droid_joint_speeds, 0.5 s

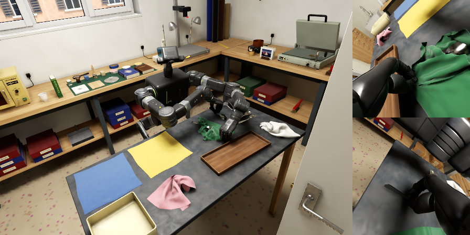R joints 99 6 -81 106 77 -65 24, 366 165 38, 1 0 -100, 21 98 0, 0, tips 14 43 123, 22 53 125, 6 53 124, -10 43 56, -22 42 51. L joints 95 19 -75 63 107 -74 -49, 593 15 14, 0 -1 -100, 0 100 -1, 0, tips 16 -50 122, 25 -51 124, 6 -49 124, -10 -43 56, -22 -42 51. Torso joints 176. Base. Camera 1252 -754 823, -70 46 -54, 59 80 -8

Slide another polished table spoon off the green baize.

[-0.01, -0.02, 0.00, -0.04, 0.03, 0.01, -0.07, 1.00, -0.002, -0.001, 0.000, 0.000, 0.000, 0.000, 0.001, 0.002, 0.002, 0.000, 0.000, 0.000, 0.000, 0.000, 0.000, 0.00, 0.00, 0.00, 0.00, 0.00, 0.00, 0.00, 1.00, 0.000, 0.000, 0.000, 0.000, 0.000, 0.000, 0.000, 0.000, 0.000, 0.000, 0.000, 0.000, 0.000, 0.000, 0.000, 0.000, 0.000, 0.000, 0.000]
